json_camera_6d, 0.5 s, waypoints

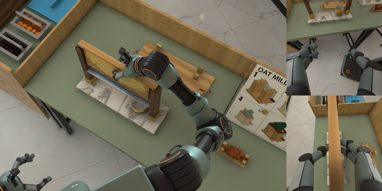R -92 -104 1192, -55 -4 83, 55 -77 33, 21, tips 0 -19 145, 12 19 147, -12 19 147. L -377 264 1159, 54 -27 80, 70 67 -25, 86, tips 0 52 145, 12 -51 147, -12 -50 147. Base. Camera 1365, 0 -40 -92
{"right": {"position": [-0.092, -0.104, 1.192], "rotation": [-0.626, -0.636, -0.451, 0.548, -0.770, 0.326], "gripper": 0.021, "thumb": [0.000, -0.019, 0.145], "index": [0.012, 0.019, 0.147], "middle": [-0.012, 0.019, 0.147]}, "left": {"position": [-0.377, 0.264, 1.159], "rotation": [0.468, -0.693, -0.548, 0.699, 0.670, -0.251], "gripper": 0.086, "thumb": [0.000, 0.052, 0.145], "index": [0.012, -0.051, 0.147], "middle": [-0.012, -0.050, 0.147]}, "base": [0.000, 0.000, 0.000]}

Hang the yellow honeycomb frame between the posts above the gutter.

{"right": {"position": [-0.090, -0.097, 1.201], "rotation": [-0.643, -0.634, -0.429, 0.548, -0.773, 0.321], "gripper": 0.006, "thumb": [0.000, 0.006, 0.133], "index": [0.012, -0.003, 0.138], "middle": [-0.012, -0.002, 0.138]}, "left": {"position": [-0.377, 0.264, 1.159], "rotation": [0.467, -0.693, -0.549, 0.699, 0.670, -0.251], "gripper": 0.086, "thumb": [0.000, 0.052, 0.145], "index": [0.012, -0.051, 0.147], "middle": [-0.012, -0.051, 0.147]}, "base": [0.000, 0.000, 0.000]}
